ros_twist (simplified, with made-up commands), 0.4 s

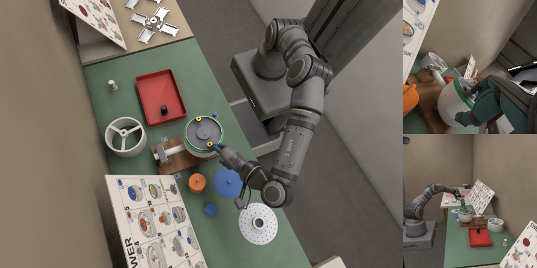R 416 287 129, 15 -46 -88, 27 -83 48, 25, tips 13 13 105, 13 65 105, 5 37 63. Base. Camera 575 450 804, -19 -33 -92, -93 37 5

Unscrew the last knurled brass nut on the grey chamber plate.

twist: {linear: {x: 0.017, y: -0.054, z: -0.004}, angular: {x: 0.00, y: 0.00, z: 0.00}}
gripper: {position: 0.025}
thumb: {thumb_x: 0.000, thumb_y: 0.000, thumb_z: 0.000}
index: {index_x: 0.000, index_y: 0.002, index_z: 0.002}
middle: {middle_x: 0.000, middle_y: 0.000, middle_z: 0.000}
cmd_vel: {linear: {x: 0.000, y: 0.000}, angular: {z: 0.000}}
